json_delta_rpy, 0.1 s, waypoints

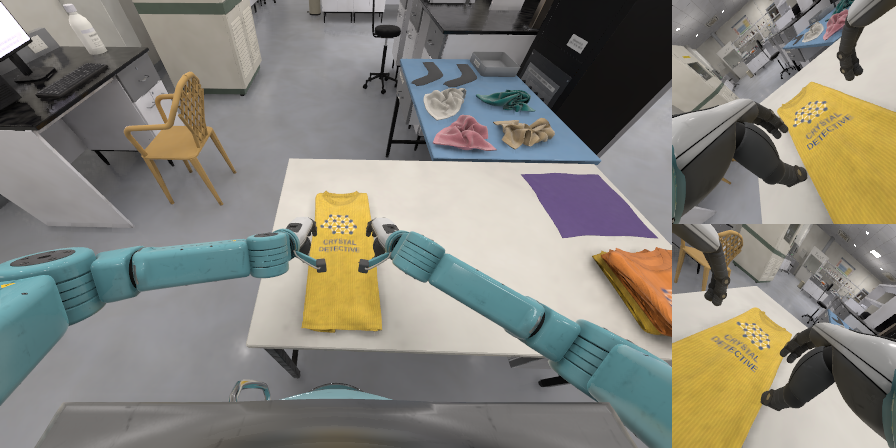R 466 -94 906, 15 14 -98, 99 3 16, 62, tips 15 8 124, 21 85 125, 4 85 125. L 468 66 906, 14 -14 -98, -99 7 -15, 62, tips 15 -8 124, 21 -85 126, 4 -85 125. Base. Head 0 52. Camera 115 0 1447, 62 0 -79, 0 -100 0

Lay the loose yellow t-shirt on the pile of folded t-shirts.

{"right": {"position": {"x": 25.8, "y": 4.1, "z": -21.9}, "rotation": {"roll": 1.8, "pitch": 4.6, "yaw": 0.9}, "thumb": {"thumb_x": 0.1, "thumb_y": 0.3, "thumb_z": -0.1}, "index": {"index_x": -0.1, "index_y": 0.4, "index_z": -0.1}, "middle": {"middle_x": 0.0, "middle_y": 0.2, "middle_z": 0.0}}, "left": {"position": {"x": 27.5, "y": -9.5, "z": -21.3}, "rotation": {"roll": -2.1, "pitch": 4.5, "yaw": -1.7}, "grip": 0.65, "thumb": {"thumb_x": 0.1, "thumb_y": 0.4, "thumb_z": 0.0}, "index": {"index_x": -0.1, "index_y": -0.7, "index_z": -0.1}, "middle": {"middle_x": 0.0, "middle_y": -0.4, "middle_z": 0.0}}, "base": {"forward": -0.1, "left": 0.5, "turn_left": 0.0}, "head": {"pan": -0.1, "tilt": 0.0}}
